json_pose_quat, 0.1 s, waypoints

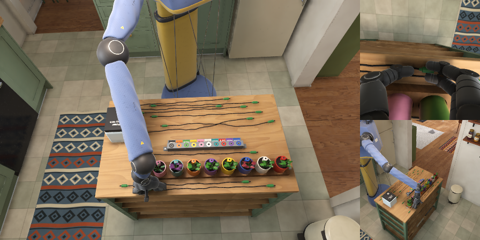R 845 -749 887, -1 1 -100, -49 -87 0, 24, tips 0 -24 158, 15 22 160, -15 22 160. Base. Camera 1196 -735 2071, -45 23 -87, 52 85 -4
{"arm": {"position": [0.845, -0.749, 0.887], "rotation": [0.002, -0.967, 0.256, 0.004], "gripper": 0.024, "thumb": [0.000, -0.024, 0.158], "index": [0.015, 0.022, 0.160], "middle": [-0.015, 0.022, 0.160]}, "base": [0.000, 0.000, 0.000]}

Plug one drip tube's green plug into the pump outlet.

{"arm": {"position": [0.805, -0.823, 0.886], "rotation": [0.000, -0.966, 0.258, 0.005], "gripper": 0.023, "thumb": [0.000, -0.024, 0.159]}, "base": [0.000, 0.000, -0.001]}
